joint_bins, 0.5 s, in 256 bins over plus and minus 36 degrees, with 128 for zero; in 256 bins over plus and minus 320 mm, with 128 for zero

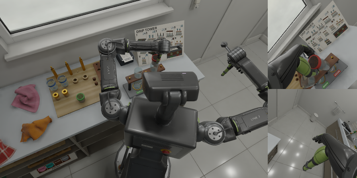R joints 112 61 -96 106 -113 104 -88, 489 -374 1134, -1 1 -100, 58 -82 -1, 96, tips 15 -12 123, 21 106 124, 4 106 125, -13 107 122, -28 104 102. L joints 105 24 -94 101 68 -97 98, 517 84 1098, -2 2 -100, -91 -42 1, 50, tips 15 -10 125, 24 -76 125, 7 -75 125, -10 -43 56, -22 -42 51. Torso joints 456. Base. Camera -262 68 1941, 51 10 -85, 23 -97 3

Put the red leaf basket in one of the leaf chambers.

128 128 128 128 128 128 128 255 128 128 128 128 128 128 128 128 128 128 128 128 128 128 128 126 128 127 126 128 128 126 95 128 128 128 128 128 128 128 128 128 128 128 128 128 128 128 128 128 128 128
